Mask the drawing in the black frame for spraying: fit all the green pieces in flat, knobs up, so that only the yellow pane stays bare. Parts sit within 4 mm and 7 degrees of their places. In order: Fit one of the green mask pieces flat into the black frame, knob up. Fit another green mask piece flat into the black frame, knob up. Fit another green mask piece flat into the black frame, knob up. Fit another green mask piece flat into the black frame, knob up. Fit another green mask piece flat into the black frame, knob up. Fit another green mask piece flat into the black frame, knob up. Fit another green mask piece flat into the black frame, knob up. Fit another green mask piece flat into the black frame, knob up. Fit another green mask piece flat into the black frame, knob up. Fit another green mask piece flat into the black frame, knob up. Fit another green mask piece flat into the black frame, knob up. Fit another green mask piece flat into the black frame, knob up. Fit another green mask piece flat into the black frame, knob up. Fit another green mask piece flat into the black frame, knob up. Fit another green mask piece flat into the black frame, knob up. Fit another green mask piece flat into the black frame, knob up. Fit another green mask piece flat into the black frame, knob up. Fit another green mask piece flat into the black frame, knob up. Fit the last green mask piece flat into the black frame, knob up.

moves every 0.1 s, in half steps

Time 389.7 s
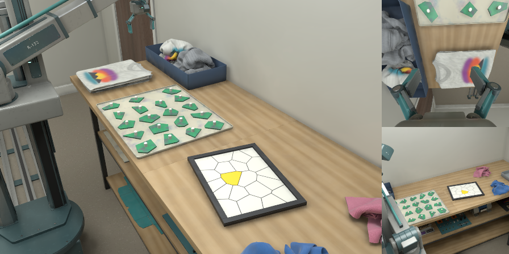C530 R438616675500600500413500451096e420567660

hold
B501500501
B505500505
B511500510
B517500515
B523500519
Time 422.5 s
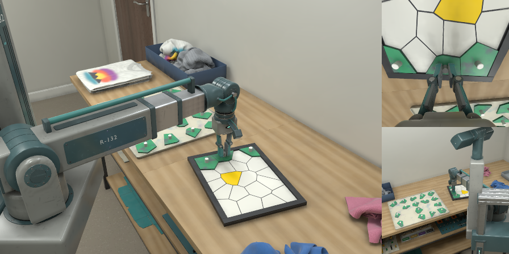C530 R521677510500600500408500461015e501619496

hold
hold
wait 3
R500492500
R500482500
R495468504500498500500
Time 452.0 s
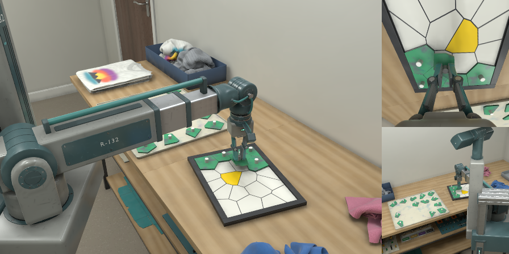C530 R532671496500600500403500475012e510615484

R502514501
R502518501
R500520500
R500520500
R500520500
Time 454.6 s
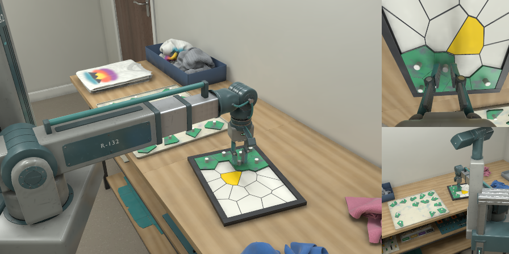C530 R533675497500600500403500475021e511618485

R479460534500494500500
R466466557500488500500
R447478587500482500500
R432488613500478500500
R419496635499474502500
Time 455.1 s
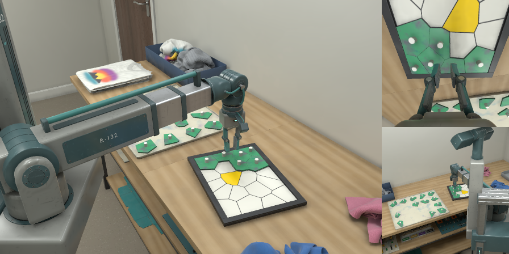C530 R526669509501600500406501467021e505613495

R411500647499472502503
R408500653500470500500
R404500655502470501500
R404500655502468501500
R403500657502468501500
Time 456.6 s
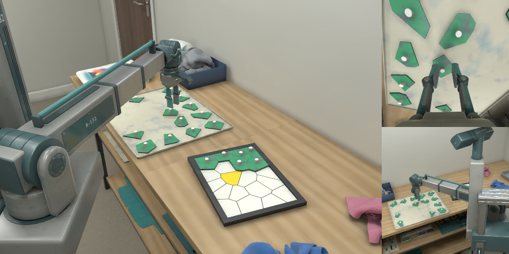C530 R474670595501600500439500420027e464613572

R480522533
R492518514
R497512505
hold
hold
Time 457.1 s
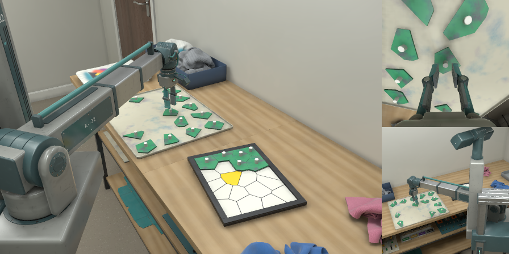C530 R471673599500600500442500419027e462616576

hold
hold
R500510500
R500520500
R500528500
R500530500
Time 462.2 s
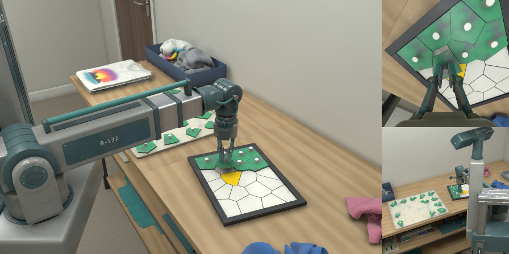C530 R521671495500600500597500477012e500615482

R498518503
R498520503
R499520502
R501520503
R501514505
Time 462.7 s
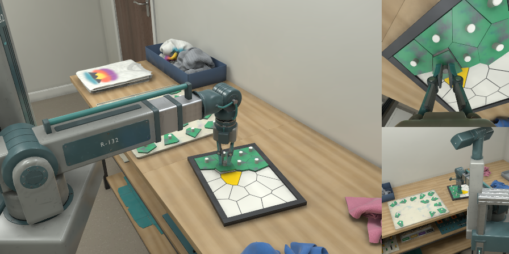C530 R521675495500600500597500477012e499618482

R500510507
hold
R500504504
R501504503
R502504501
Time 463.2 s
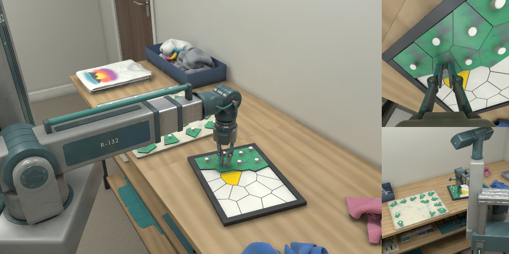C530 R521676496500600500597500477012e500619483

R500504500
hold
hold
R500502500500498500510
R500502500500498500509
hold
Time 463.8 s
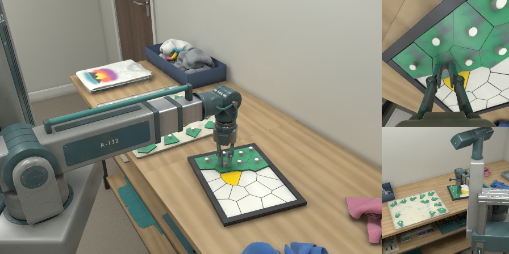C530 R521677496500600500597500478020e500619483

hold
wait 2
R500492500
R500482500
R497468505
R494460513
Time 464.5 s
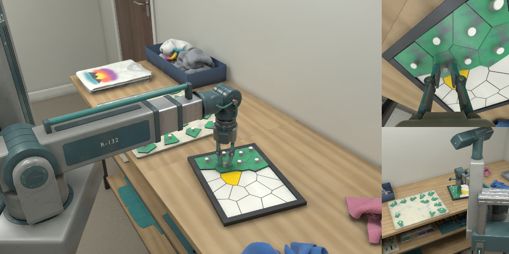C530 R521675496500600500598500478021e500618483

R486460531
R478468552500500500503
R465478582
R455488606
R447496627
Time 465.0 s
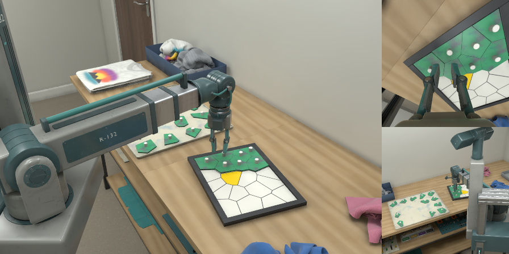C530 R516669507500600500597500478024e496613493

R443500638
R439500643
R438500645
R438500642
R440502639
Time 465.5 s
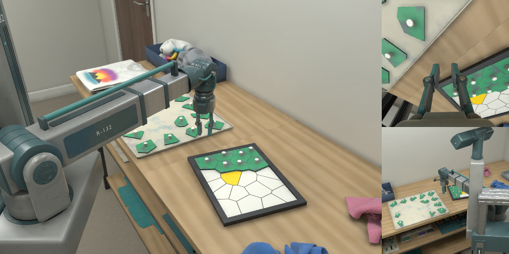C530 R504669535500600499597500478024e488612517

R446504624
R455510606
R467516578
R477522554
R487522529
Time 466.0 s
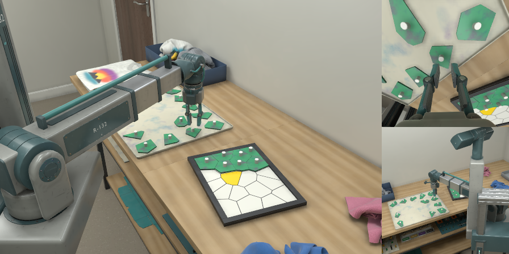C530 R496671555500600499597500478024e481614535

R493518515
R498512503
hold
hold
hold
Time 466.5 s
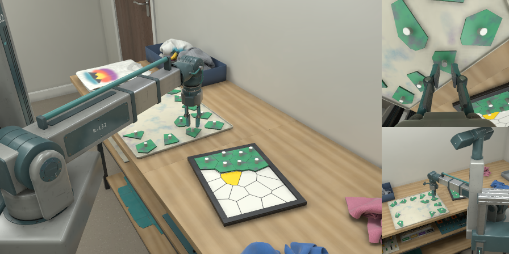C530 R495673557500600500597500478024e481616536

R500500500
hold
R499502502
R498510503
R497520505
R498526503
R496528502
R497522501
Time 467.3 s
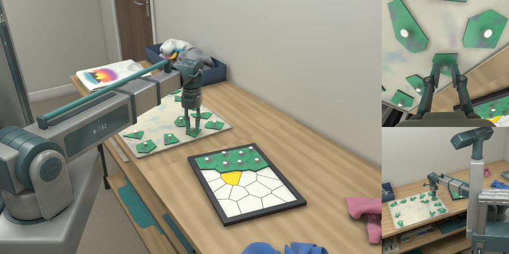C530 R495677557500600500597500478024e481619537

R499516502
hold
hold
hold
R500500500500500500476
hold
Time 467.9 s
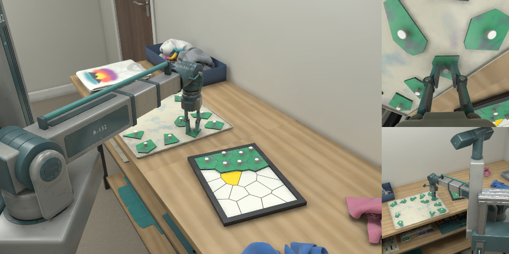C530 R495679557500600500597500478024e480621537

hold
hold
hold
hold
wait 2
R500490500
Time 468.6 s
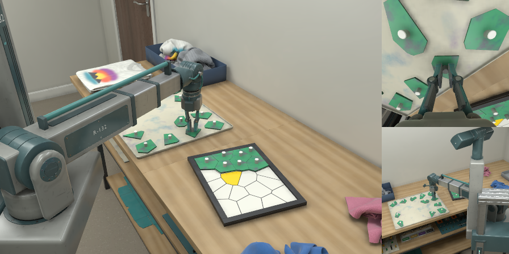C530 R495679557500600500597500478012e480621537

R501480498
R501462494500504500500
R503452488500512500500
R506450471500528500500
R508458451500548500500
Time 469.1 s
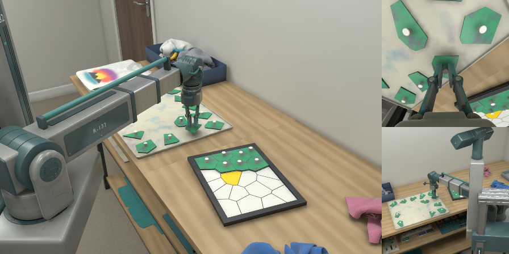C530 R495672556500600500596500472012e481615535

R515474425500572500500
R519486402500594500500
R523496383500612500500
R525498373500622500500
R527500367500628500500
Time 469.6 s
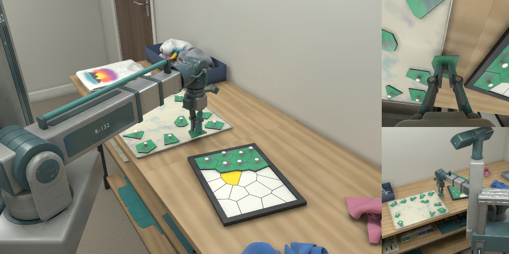C530 R499669537500600500562500422012e483613518

R527500367500630500500
R528500365498632499500
R528500365497632501500
R528500365497632501500
R527500367500630500500
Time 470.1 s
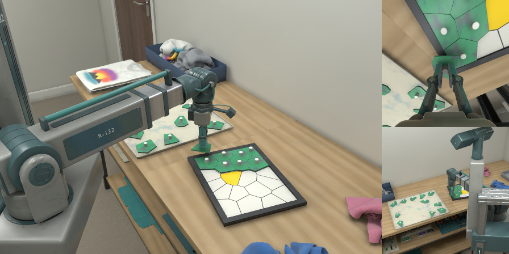C530 R504669510500600500478500403012e485613494

R525502373500624500500
R522506385498614499500
R520510405498594499500
R514512427498572499500
R510510452498548499500
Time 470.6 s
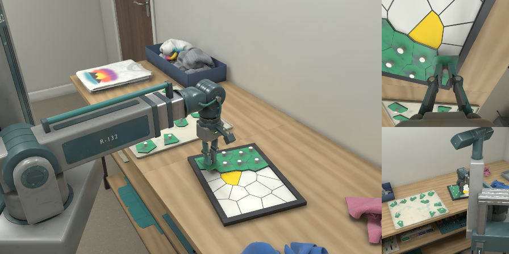C530 R509670489500600500418500443012e487614475

R505508473500528500500
R503506488
hold
hold
hold
R500506500
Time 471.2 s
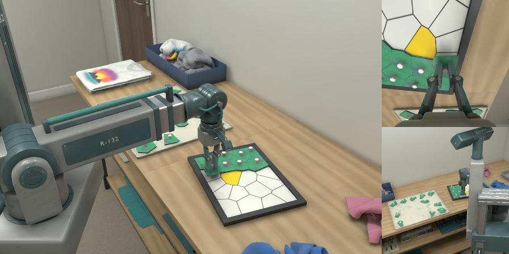C530 R509671485500600500412500453012e488615472

R500512500
R500518500
R500520500
R500520500
R498520499
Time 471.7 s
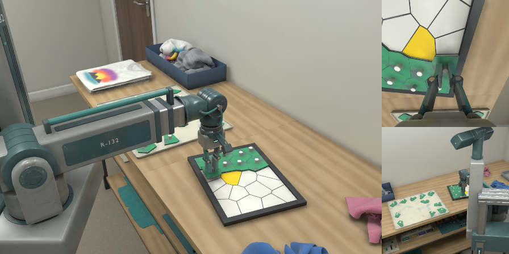C530 R509674485500600500412500453012e488617472

R497514501
R496508502
R496504502
R499504502
R499504502
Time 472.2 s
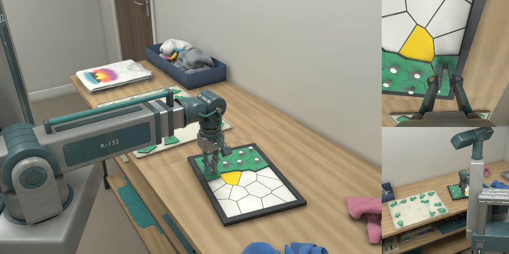C530 R509676486500600500412500453012e487619473

R500504500
R500504500
hold
hold
R500502500500500500510
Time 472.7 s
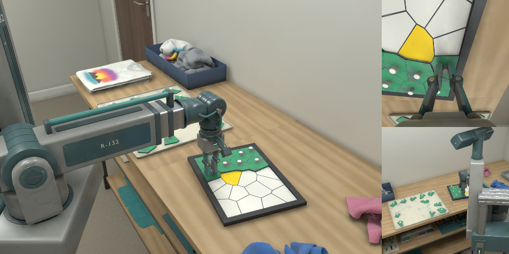C530 R509677486500600500412500453012e487619473

R500502500500500500509
hold
hold
hold
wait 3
R500492500
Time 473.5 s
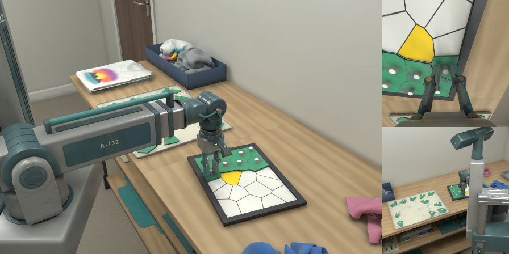C530 R509677486500600500412500453021e487619473

R499482502
R499468506
R495460516500498500500
R492460537500496500500
R485468563500494500500
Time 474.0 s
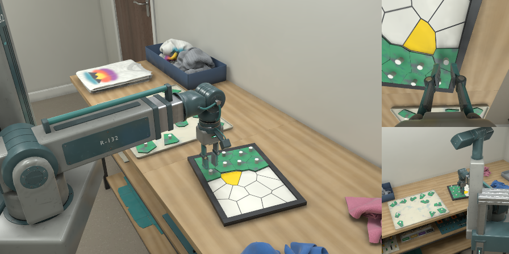C530 R508671489500600500412500452021e487615474

R479478597500490500500
R471488625500488500500
R464496649500486500500
R462500664500484500500
R460500672500484500500
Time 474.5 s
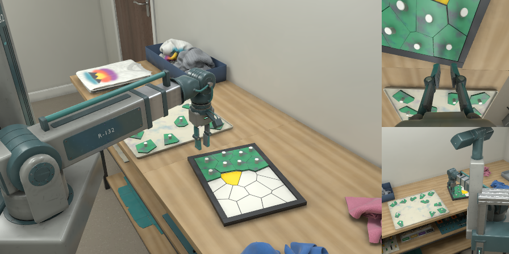C530 R502669515500600499417500445021e484613495

R459500674502484501503
R459500674502484501503
R459500674502482501500
R459500674502482501500
R458500675502482501500
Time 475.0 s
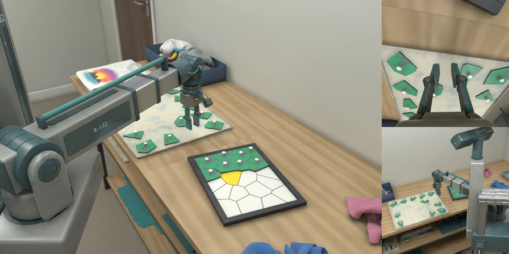C530 R494669549500600500424500435024e480612526

R458500675502484501500
R458500675502484501500
R458500675502484501500
R459500674500484500500
R459500674500484500500
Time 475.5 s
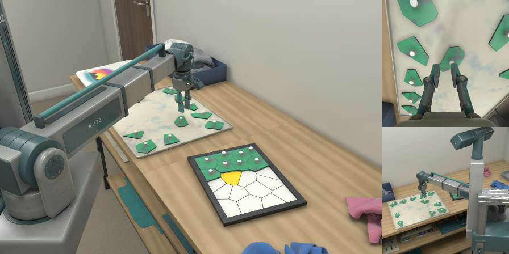C530 R486669584500600499431500427024e475612558

R460500675500484500500
R460500675502484501500
R460500675502482501500
R458500675502482501500
R458500675502482501500
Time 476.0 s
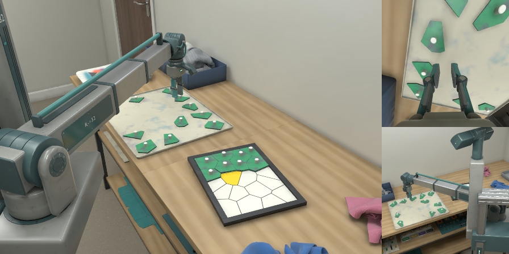C530 R478669618500600499440500420024e469612592

R458500671502484501500
R461500666500484500500
R465504647501486498500
R470510627501488498500
R478516592
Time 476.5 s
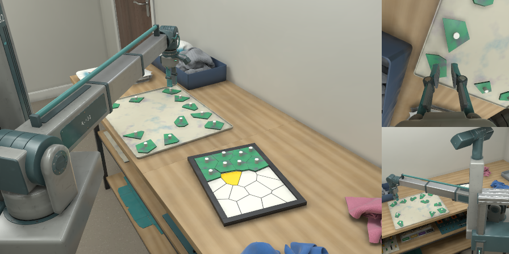C530 R471669648500600499449500414024e464613622

R483522562502494501500
R491522534
R497518517
R499512506
hold
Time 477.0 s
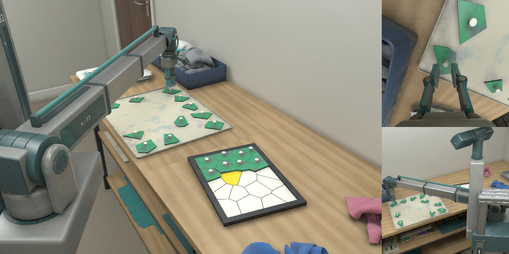C530 R469673654500600500450500413024e462616630

hold
hold
hold
R500510500
R500520500
R500528500
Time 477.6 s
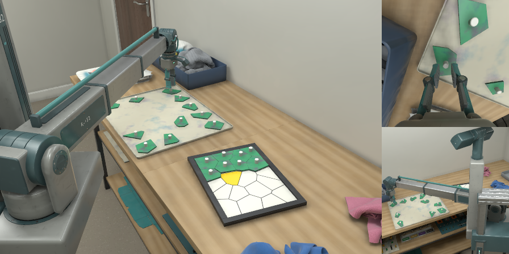C530 R469675654500600500450500413024e462617630

R501530498
R501522498
R500514500
hold
R500504500
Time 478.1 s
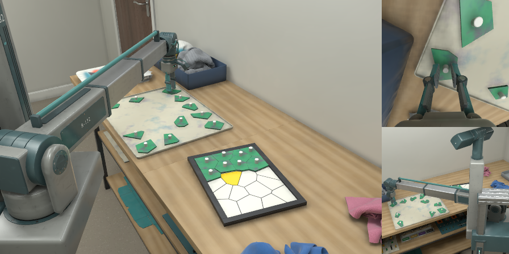C530 R469678654500600500450500413024e462621630

R500502500500500500476
hold
hold
hold
hold
